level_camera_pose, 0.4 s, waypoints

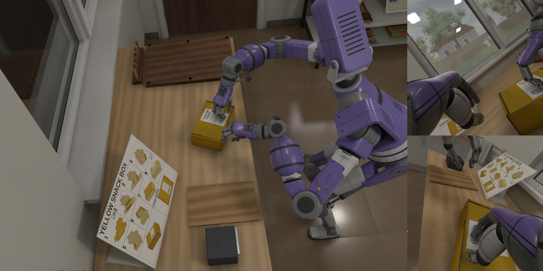R 5 1341 1142, 8 100 -1, -60 4 -80, 27, tips 15 25 124, 22 68 126, 4 66 124, -12 69 121. L 17 1257 937, -51 85 13, 82 53 -21, 21, tips 15 -29 124, 21 -65 125, 4 -65 125, -13 -65 121. Base. Camera 1429, -6 80 60, 100 7 0
R501835535508600499440504420027t500500500i500500500m500500500r500500500 L504814484449585513582553479021t500500500i500500500m500500500r500500500 B500500500

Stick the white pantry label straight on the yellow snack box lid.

R495837538509600500439505421033i500501500m499510504 Lt500500501
